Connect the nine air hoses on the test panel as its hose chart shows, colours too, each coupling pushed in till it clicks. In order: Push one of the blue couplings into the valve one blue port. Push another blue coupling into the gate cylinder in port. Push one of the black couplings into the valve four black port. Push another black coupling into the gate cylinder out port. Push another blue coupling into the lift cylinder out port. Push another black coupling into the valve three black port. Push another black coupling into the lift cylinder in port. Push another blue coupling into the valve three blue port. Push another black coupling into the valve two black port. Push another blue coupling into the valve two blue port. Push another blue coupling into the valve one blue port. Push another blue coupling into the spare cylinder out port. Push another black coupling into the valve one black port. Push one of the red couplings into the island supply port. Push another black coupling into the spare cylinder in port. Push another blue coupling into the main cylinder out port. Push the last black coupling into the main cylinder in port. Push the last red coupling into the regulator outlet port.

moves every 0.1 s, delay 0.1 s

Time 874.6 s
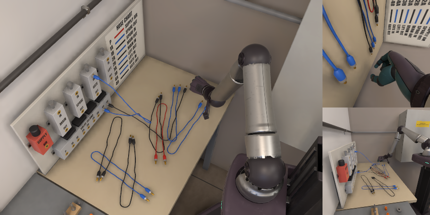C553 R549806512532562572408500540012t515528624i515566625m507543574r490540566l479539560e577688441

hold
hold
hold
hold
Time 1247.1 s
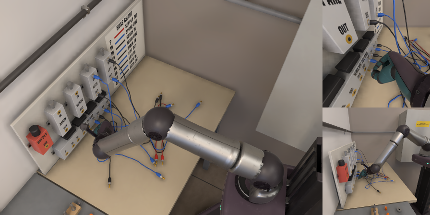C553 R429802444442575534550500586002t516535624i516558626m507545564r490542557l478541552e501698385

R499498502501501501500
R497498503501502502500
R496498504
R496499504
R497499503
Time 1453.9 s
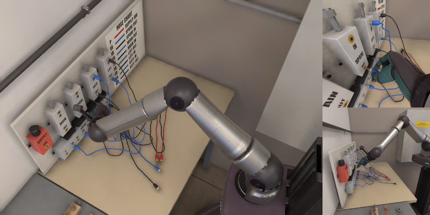C553 R429772444442575531547500589003t516535624i516559625m507545563r490543557l478541552e516679398

hold
hold
hold
hold
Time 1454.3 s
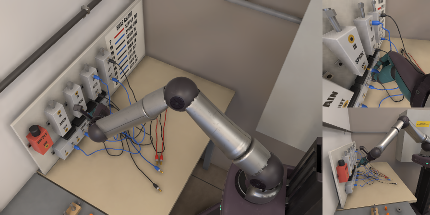C553 R429772444442575531547500589003t516535624i516559625m507545563r490543557l478541552e516679398

hold
hold
hold
hold
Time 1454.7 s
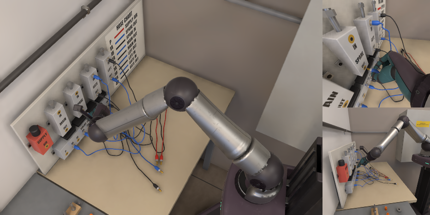C553 R429772444442575531547500589003t516535624i516559625m507545563r490543557l478541552e516679398

hold
hold
hold
hold
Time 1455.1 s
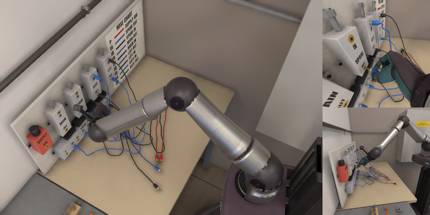C553 R429772444442575531547500589003t516535624i516559625m507545563r490543557l478541552e516679398

hold
hold
hold
hold
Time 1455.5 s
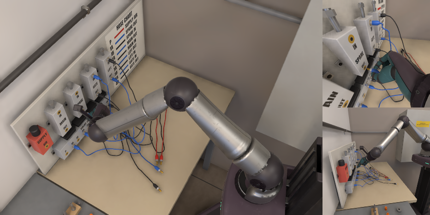C553 R429772444442575531547500589003t516535624i516559625m507545563r490543557l478541552e516679398

hold
R500497501499498498500
R498495503498497496500
R497495504497497496500
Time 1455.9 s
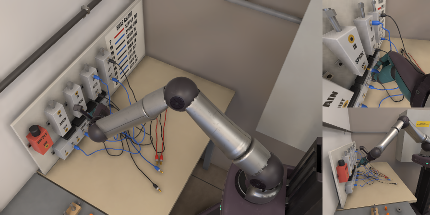C553 R429772444442576530546500589003t516535624i516559625m507545563r490543557l478541552e516679398

R497497504498498497500
R497498503
R497499502
R497499502
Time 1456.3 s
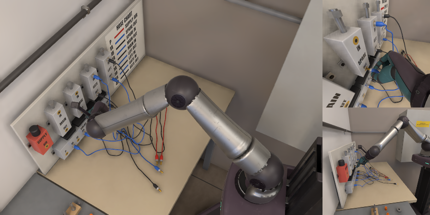C553 R427771445444578527544500590003t516535624i516559625m507545563r490543557l478541552e517680399

hold
R499499501
hold
hold
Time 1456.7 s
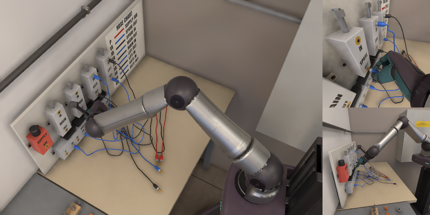C553 R427771445445579527544500590003t516535624i516559625m507545563r490543557l478541552e516680399

hold
hold
hold
hold
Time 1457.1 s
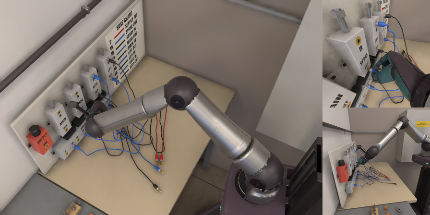C553 R426771445444579527544500590003t516535624i516559625m507545563r490543557l478541552e516680399

hold
hold
hold
hold
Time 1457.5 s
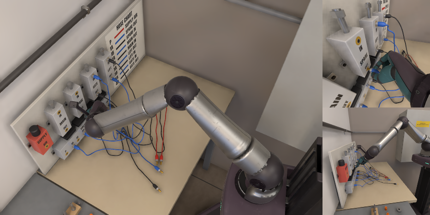C553 R426771445444579527544500590003t516535624i516559625m507545563r490543557l478541552e516680399

hold
hold
hold
hold
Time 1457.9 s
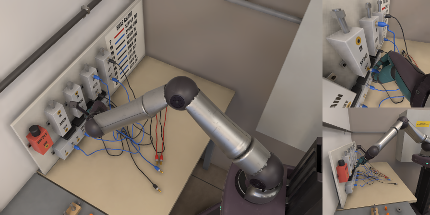C553 R426771445444579527544500590003t516535624i516559625m507545563r490543557l478541552e516680399

hold
hold
hold
hold
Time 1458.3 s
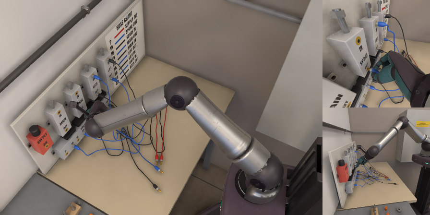C553 R426771445444579527544500590003t516535624i516559625m507545563r490543557l478541552e516680399

hold
R500499501
R499499501t501508498i501492498
hold
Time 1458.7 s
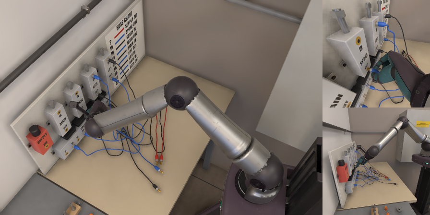C553 R426771445444579527544500590003t516535624i516559625m507545563r490543557l478541552e516680399

R498499501500501500500t502509497i502491497l501501499
Rt503510497i502489496m500500499r499500499
R498500501500502500500t503512496i502487495
Rt503514495i502485494
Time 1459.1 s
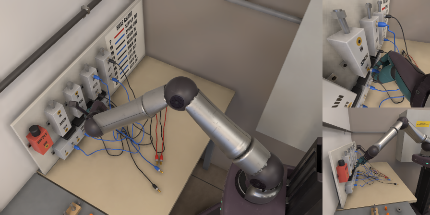C553 R426770445445579527544500590002t515535624i516559625m507545563r490543557l478542551e516681399

R498500500500502500500t503516494i503484494
R498499501500503500500t504518493i503482493
R498499500500503500500
R497499501500503500500
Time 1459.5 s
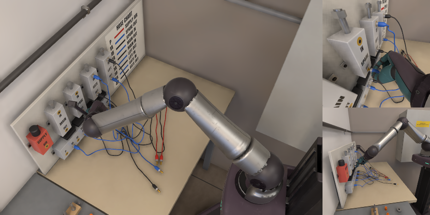C553 R426770446446579529546500589001t515536624i516559625m507545563r490543556l478542551e515682399

R497500501500503501500t504517494
R497499502
R497499502
R497500502
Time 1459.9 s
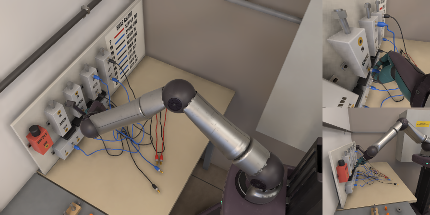C553 R425770446446579530549500587001t515536624i516559625m507545563r490543556l478542551e514683399

hold
R498499502500500500500
hold
hold
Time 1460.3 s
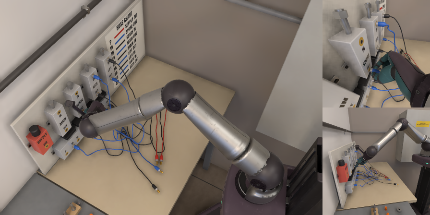C553 R425771446447579531550500587001t515536624i516559625m507545563r490543556l478542551e514684399

hold
hold
hold
hold
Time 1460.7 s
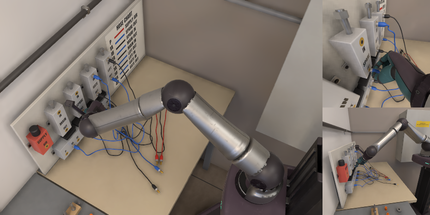C553 R425770446447579530550500587001t514536624i516559625m507545563r490543556l478542551e514684399

Rt506517494
hold
R499500501t503509497i501491497
R501500500t499500500i500500501
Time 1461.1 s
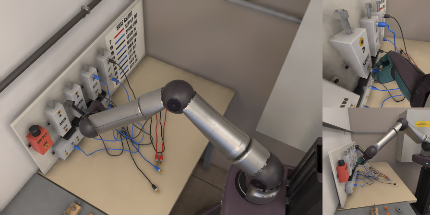C553 R425770446447579530550500587001t515536624i516559625m507545563r490543556l478542551e514684399

R503501500501501504500t500498500i500502500
R506503498502503511500t500497500i500502500
R510504496503505518500i500501499
R513504494504506523500
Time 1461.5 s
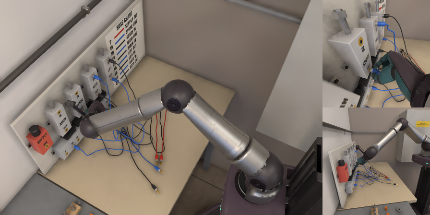C553 R425771446444577532550501586005t514533624i516561625m507545563r490543556l478542551e514683398

R513504493504506525500m500500502r500499501l500499501
R513505493505506525500t501499500m500499504r500498503l500499503
R511505494505507525500i500501500m500500504r500498503
R509505496505507525500m500500504r500499506l500499502
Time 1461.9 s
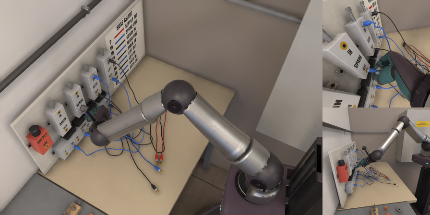C553 R427772444430560538554510583006t514532624i516562625m507545564r490542557l478541552e514681395

R506504497504506521500t500499501m499500504l501498503
R504502498502504514500m499500504r500500504l501498503
Rm500501503r500499503l501499503
Rm500500502r500500502
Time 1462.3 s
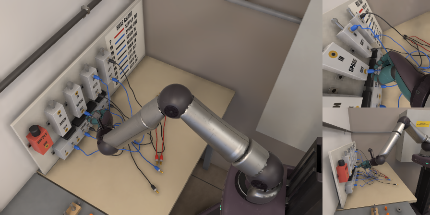C553 R429772444421541546556519580008t515531624i516563625m506544569r490541563l479539556e512682393

R501500500500500501500m500500502r500500502l500500502
hold
Rm500500502l500500502
hold
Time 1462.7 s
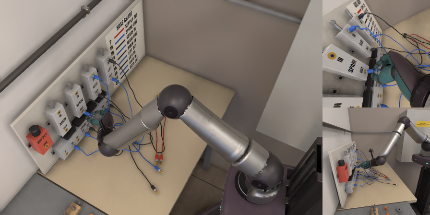C553 R429772443420539546556521580008t515531625i516563625m506544572r490540566l478539558e512682393

hold
Rm500499501
hold
hold
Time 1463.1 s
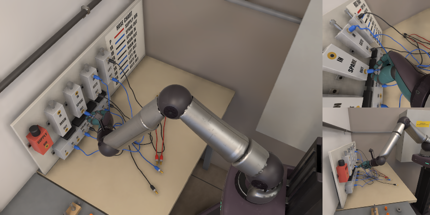C553 R429772443420539546556521580008t515531625i516563625m506544574r490540566l478539560e512682393

R502499500t500502500i499501501
Rt501506500i500497501
Rt500506500i500496500
Rt500506500i501493500
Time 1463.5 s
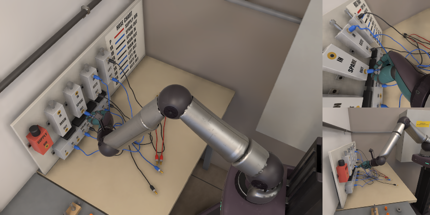C553 R429772443420539546556521580006t515533625i515563626m506543574r490540566l478539560e512682393

Rt500506500i501494500
Rt500501500i501494500
Rt500503499
Rt501511497i502489497m500500499r500500499l501500499
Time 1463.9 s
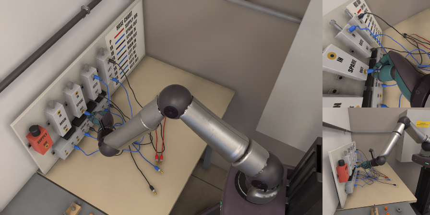C553 R429772443420539546556521580000t515537625i516557626m506543574r490540566l478539560e512682393

R500499501t502518494i503484494m500500497r500500497l501500497
R499498501t502522492i503480491
R498498502i503480491m500500497r500500497l501500497
R496497502m500500497r500500497l501501497
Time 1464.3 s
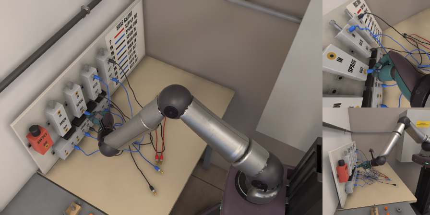C553 R430772443420539546556521580000t515540625i519555626m506543572r490540564l479539557e512682393

R495497502m500500497
R494497502i503485494m500500497r500500497l500500498
R492497502m500500497l500500498
R491497503m500500497r500501497l500500498
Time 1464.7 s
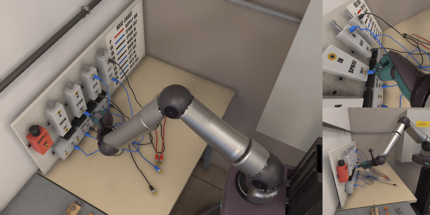C553 R429772444420539546557521580000t509547622i517550624m506543568r490540560l479540554e512683393

R489497503m500500497l500501498
R489497503r500501498
R488497503m500501498r500501498l500501499
R488497503l500501499
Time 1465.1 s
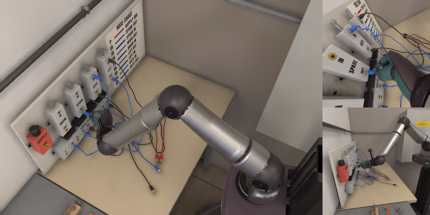C553 R429772445421539547557521580000t508547622i517550625m506544565r490541558l479540552e512683393

Rr500501499
Rr500501499l500501500
Rm500500499
hold
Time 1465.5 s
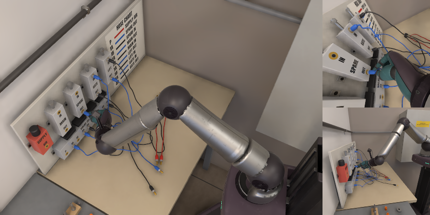C553 R427772445421539547557521580000t507550621i517551625m506545563r490542556l478541551e511684394

hold
hold
hold
hold
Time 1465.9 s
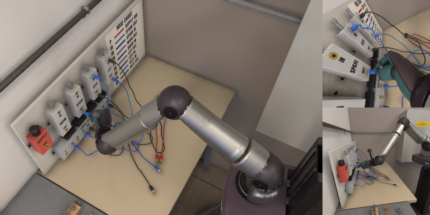C553 R427772445421539546557521580000t507550621i517551625m506545563r490543556l478542551e511684394

hold
hold
hold
R496496498t509507498i502486494
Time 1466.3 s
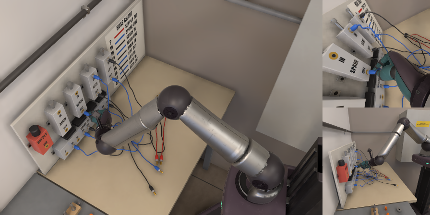C553 R427772445421539546557521580000t507550621i517551625m506545563r490543556l478542551e511684394

R501496495t509504499i502489495
R507496491t509502500i502491496
R512496487t508501501i501493497
R512496487t508500501i501493498m500500501
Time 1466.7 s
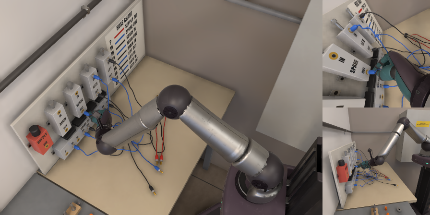C553 R428772445420539546557521580000t508549621i517552625m506545562r490543556l478542551e511683393

Rt507500501i500494498r500500501
Rm500500502l501499501
Rt506500501i500496499m500499503r500499502l501499502
Rm500499503r500499503l501499503
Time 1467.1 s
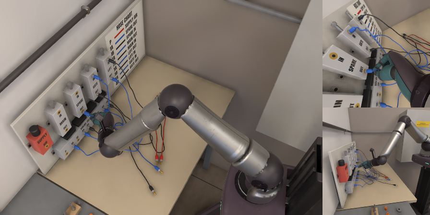C553 R430771442420539546556521580000t509546623i516552625m506545564r490543557l478542551e512681392

Ri501496499m500499503
Rm500500502
Ri501495498
Rr500500501
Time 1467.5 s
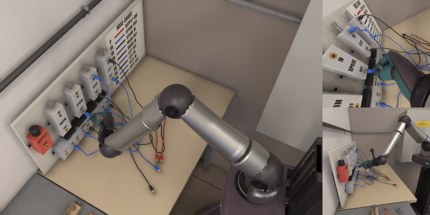C553 R431771441420539546556521580000t510544623i517552626m506544567r490542560l479540554e513681392

R499499500t505501500i500497499m500500501l500500501
R495497500t505495501i499502500m500500503r500500502l501499502
R493496499t505489501i499508500m500500505l500499504
Rt505487501i499510500m500500506r500500502l500499504
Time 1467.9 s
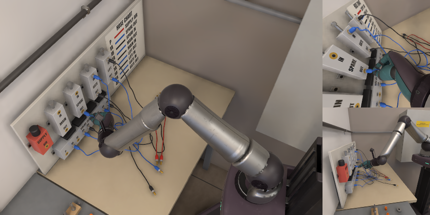C553 R430771442420539546556521580000t510543624i517553626m506544569r490542561l479540555e512681392

Ri499509499m500499503r500500502
Rt500495500i499506499m500500502
R500500501r499500502l500500501
R500500502i500501501
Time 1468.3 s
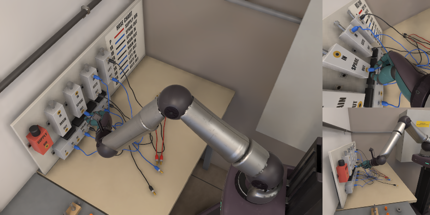C553 R428771441420539546556521580008t515531625i515564625m506543574r490542563l479539559e512681392

R499500504i500499501
R499501506r500499501
R498501506i500498500
R498501505
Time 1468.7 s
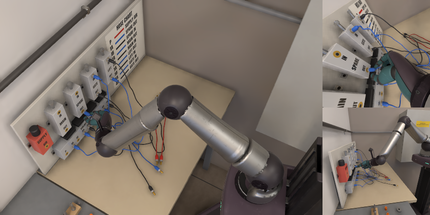C553 R428771442420539546556521580009t515530624i515564626m506544575r490541565l478539560e512682392

Rr500499501
R500499502m499500499
hold
Rm499499500
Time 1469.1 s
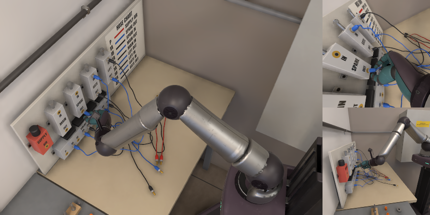C553 R427771443420539546556521580009t515530624i515563626m506544574r490540566l478539560e512683393

Rm500499500
hold
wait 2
R504498499t500505500i500494500
R507498498
